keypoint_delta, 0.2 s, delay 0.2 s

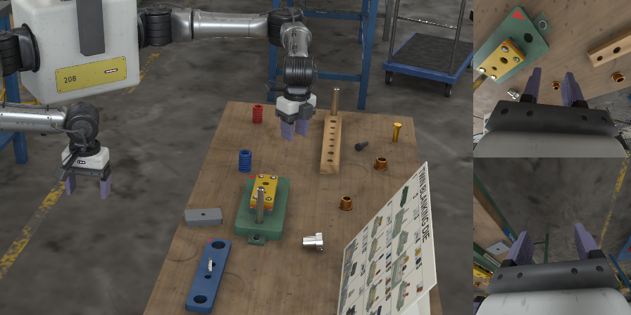R -319 868 1394, 0 100 0, -99 0 17, 72. L 174 839 1651, 1 100 -1, 80 0 60, 38. Base. Camera 1003, 1 49 87, 100 -3 0

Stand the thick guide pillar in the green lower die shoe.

R500499500 L538496593500500500500500500 B500500500
